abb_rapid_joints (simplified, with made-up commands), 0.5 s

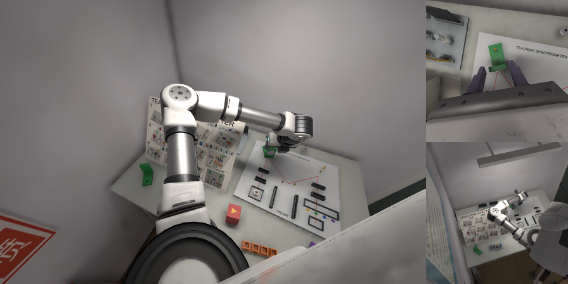R joints 4 103 100 113 107 78 -97, 564 -429 94, 40 -16 -90, -39 -92 -1, 50. Torso joints 641. Base. Head -20 48. Camera 244 -27 611, 63 -23 -74, -34 -94 0
MoveAbsJ [4.0,103.3,100.0,112.8,107.2,78.1,-97.3], v10, fine, tool0;
g_MoveTo 50.1;
Set_torso [641.4];
Set_base [0.0,0.0,0.0];
Set_head [-20.0,47.9];

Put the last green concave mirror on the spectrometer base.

MoveAbsJ [-7.1,109.6,83.7,121.5,91.9,79.0,-75.5], v300, fine, tool0;
g_MoveTo 57.1;
